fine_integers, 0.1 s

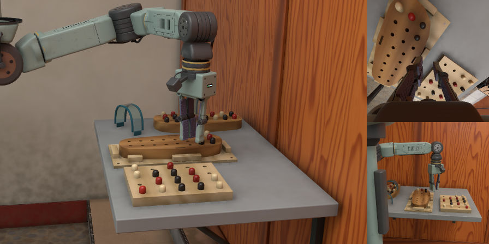R 699 -257 82, 0 0 -100, 62 -78 0, 24. Camera 483 -1427 465, 15 95 -29, 99 -15 3
69912,-25686,8181,29667,10304,-4,2401

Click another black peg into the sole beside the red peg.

67451,-29960,8181,29967,9394,-4,2403
